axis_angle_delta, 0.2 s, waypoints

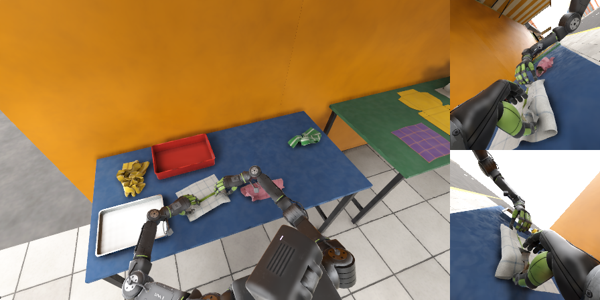R 583 27 842, 2 54 -84, 5 84 54, 60, tips 15 9 125, 21 85 126, 4 85 125, -13 85 121, -26 83 111. L 548 202 840, 17 -53 -83, -27 79 -56, 54, tips 15 -12 124, 21 -81 126, 4 -82 125, -12 -82 121, -28 -84 109. Base. Camera -25 188 1909, 64 -19 -74, -30 -95 -2

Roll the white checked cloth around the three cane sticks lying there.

right position: 0.0 0.0 0.0; gripper: 5.5; thumb: 0.0 0.5 0.0; index: 0.0 -0.5 0.0; middle: 0.0 -0.5 0.0; ring: 0.0 -0.5 0.0; little: -0.1 0.4 -0.1
left position: 0.0 -0.1 0.0; gripper: 4.9; thumb: 0.0 -0.5 0.0; index: 0.0 0.5 0.0; middle: 0.0 0.5 0.0; ring: 0.0 0.5 0.0; little: 0.0 0.7 0.0
base: 0.0 0.0 0.0
